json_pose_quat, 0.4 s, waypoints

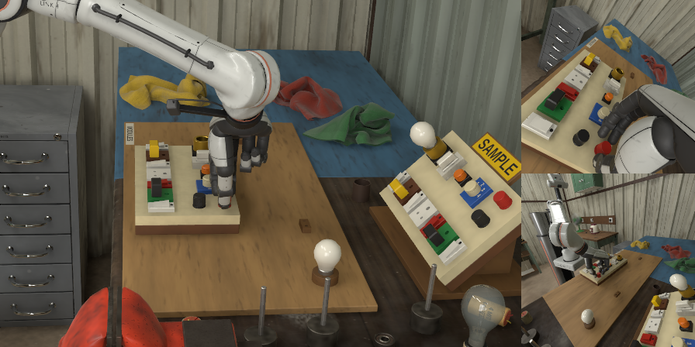R 573 -244 80, 0 0 -100, 32 95 0, 26, tips 22 43 177, 34 90 178, 9 90 178, -14 57 94, -31 56 85. Base. Camera 56 -1556 755, 37 83 -41, 92 -38 6
{"arm": {"position": [0.573, -0.244, 0.080], "rotation": [0.001, 0.162, 0.987, 0.000], "gripper": 0.026, "thumb": [0.022, 0.043, 0.177], "index": [0.034, 0.090, 0.178], "middle": [0.009, 0.090, 0.178], "ring": [-0.014, 0.057, 0.094], "little": [-0.031, 0.056, 0.085]}, "base": [0.000, 0.000, 0.000]}

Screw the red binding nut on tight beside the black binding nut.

{"arm": {"position": [0.574, -0.245, 0.080], "rotation": [0.000, 0.164, 0.987, 0.000], "gripper": 0.014, "thumb": [0.021, 0.048, 0.177], "index": [0.034, 0.084, 0.178], "middle": [0.009, 0.082, 0.178], "little": [-0.030, 0.056, 0.085]}}
